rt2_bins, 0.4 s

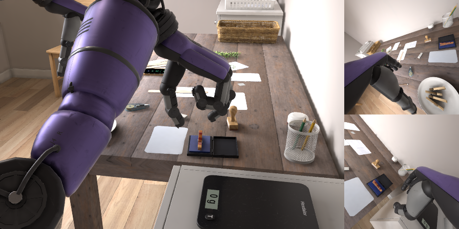R 797 -490 153, -3 0 -100, 91 -42 -2, 36, tips 27 37 212, 28 122 204, 11 76 130, -17 70 115, -37 68 104. L 714 -25 196, 0 0 -100, -100 0 0, 168, tips 26 19 216, 37 -183 218, 7 -183 219, -22 -184 213, -49 -181 180. Camera 289 -1124 551, 51 75 -43, 82 -57 -1

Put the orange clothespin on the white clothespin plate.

0 176 180 109 128 127 99 207 129 130 125 128 128 128 128 128 127 127 128 128 129 128 128 128 128 128 128 128 128 0 128 128 128 128 128 128 128 128 128 128 128 128 128 128 128
